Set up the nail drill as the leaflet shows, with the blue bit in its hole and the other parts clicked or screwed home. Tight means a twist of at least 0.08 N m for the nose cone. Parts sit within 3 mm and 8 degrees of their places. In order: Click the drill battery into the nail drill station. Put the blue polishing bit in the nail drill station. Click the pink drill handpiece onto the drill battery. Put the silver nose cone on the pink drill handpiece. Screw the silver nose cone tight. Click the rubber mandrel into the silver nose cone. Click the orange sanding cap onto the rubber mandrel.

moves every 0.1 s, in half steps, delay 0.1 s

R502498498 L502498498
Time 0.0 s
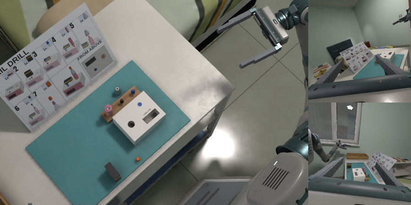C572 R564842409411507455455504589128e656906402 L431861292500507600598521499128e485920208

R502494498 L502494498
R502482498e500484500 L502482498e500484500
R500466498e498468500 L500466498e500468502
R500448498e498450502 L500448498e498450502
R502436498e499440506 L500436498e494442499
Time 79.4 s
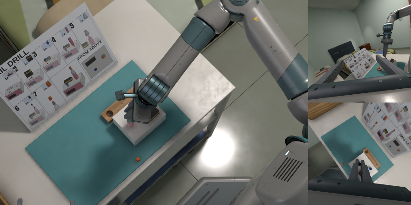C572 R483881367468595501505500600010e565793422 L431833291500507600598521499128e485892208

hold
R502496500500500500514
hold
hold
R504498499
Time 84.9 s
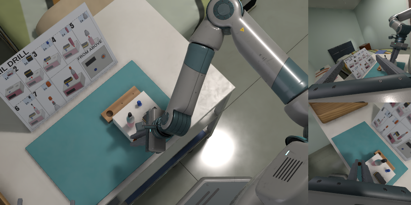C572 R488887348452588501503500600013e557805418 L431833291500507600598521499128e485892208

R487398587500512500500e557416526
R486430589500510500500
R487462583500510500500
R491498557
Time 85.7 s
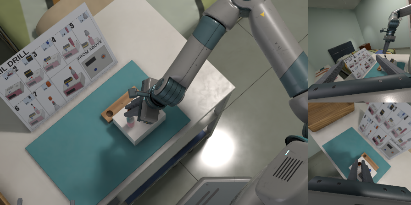C572 R484874367452588505512500599013e570792425 L431833291500507600598521499128e485892208

hold
hold
R502500500
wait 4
R504502499
R502506498
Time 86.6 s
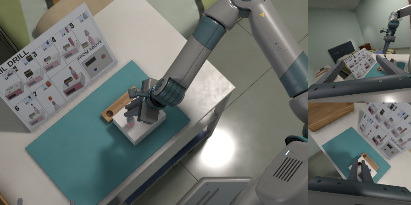C572 R483874367452588505512500599013e570792425 L431833291500507600598521499128e485892208

R502508498
R502508500
R502508500
R504508501
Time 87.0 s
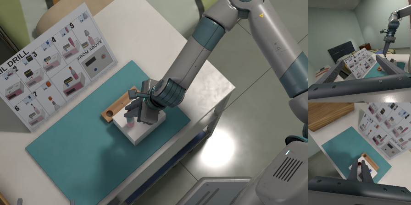C572 R483876367452588505512500599013e569793425 L431833291500507600598521499128e485892208

R504508501
R504506501
R502504500
hold
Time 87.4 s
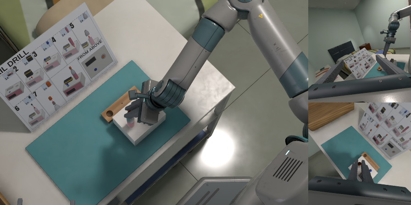C572 R484877367452588505512500599013e569795425 L431833291500507600598521499128e485892208

hold
hold
R504508499e496500498
R504518499
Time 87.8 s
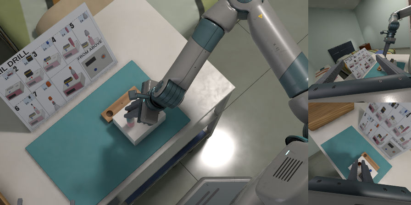C572 R483878367452588506512500599013e569795425 L431833291500507600598521499128e485892208

R502522500
R500520500
R500516500
R500520500
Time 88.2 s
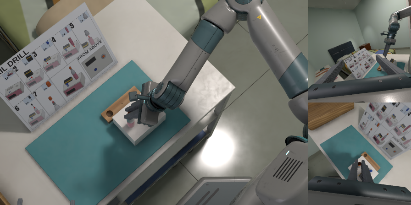C572 R483880367452588506512500599013e569796425 L431833291500507600598521499128e485892208

R500520500
R500518500
R502510500
R504504501
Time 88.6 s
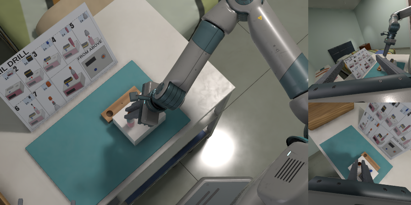C572 R483880367452587506512500599013e569797425 L431833291500507600598521499128e485892208

R504502501
hold
hold
R502500498
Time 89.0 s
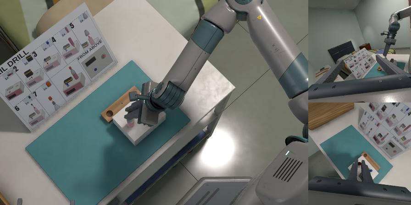C572 R483880367452588506512500599013e569797425 L431833291500507600598521499128e484893208

hold
hold
R502498498
R502496498
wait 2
R502496500500500500514
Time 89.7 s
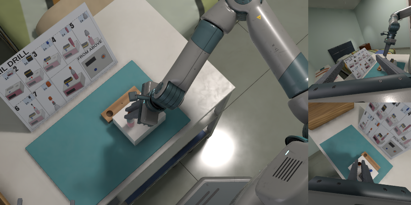C572 R483880367452588506512500599013e569797425 L431833291500507600598521499128e485892208

hold
R504496501
hold
R504494501
R502476500
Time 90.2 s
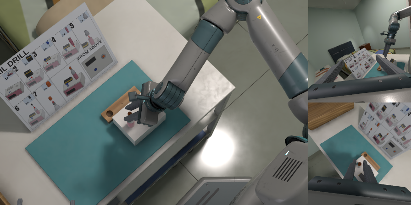C572 R483880367452588506512500599027e569796425 L431833291500507600598521499128e485892208

R504454499500500502523e506466499
R512426498e516444500
R523408497
R531398496
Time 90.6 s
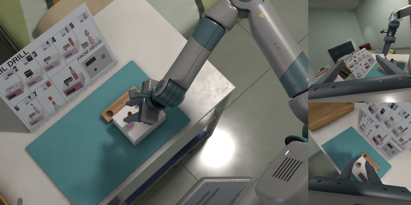C572 R484874367452587506512500599050e570792425 L431833291500507600598521499128e485892208

R535398494
R533410496e533434498
R529426498
R518452498
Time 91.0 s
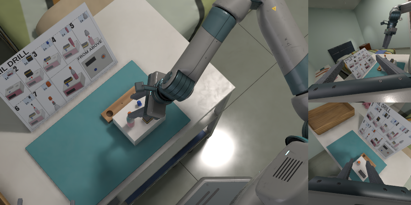C572 R489858366452587506512500599050e576780425 L431833291500507600598521499128e485892208

hold
hold
R504498501
hold
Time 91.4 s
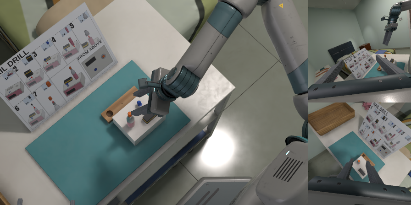C572 R491852366452587506512500599050e578776425 L431833291500507600598521499128e485892208

hold
hold
hold
hold
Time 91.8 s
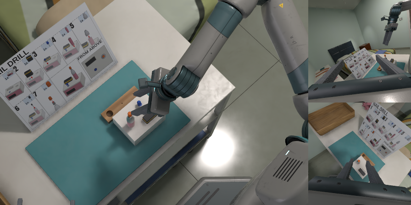C572 R491852366452587506512500599050e578776425 L431833291500507600598521499128e485892208

hold
hold
hold
hold
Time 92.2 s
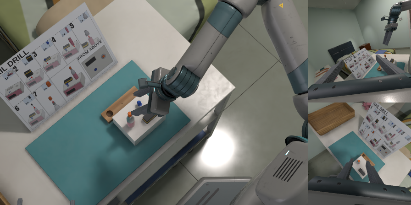C572 R491852366452587506512500599050e578776425 L431833291500507600598521499128e485892208

done
